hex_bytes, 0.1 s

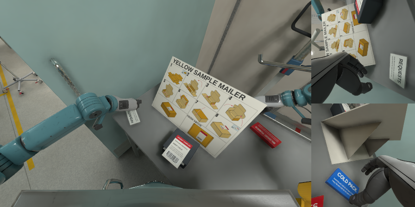R 459 497 344, 2 97 24, -95 -5 30, 72, tips 15 3 124, 21 90 125, 4 90 125. L -123 470 368, -10 70 70, -100 -7 -7, 26, tips 15 -26 124, 21 -67 125, 4 -67 125. Base. Head 0 52. Camera 1453, 0 79 61, 100 0 0

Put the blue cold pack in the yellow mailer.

7D982387A81488D7B43FC800800800800800800800800800800800800800800800BA0800800800800800800800800800800800800800800
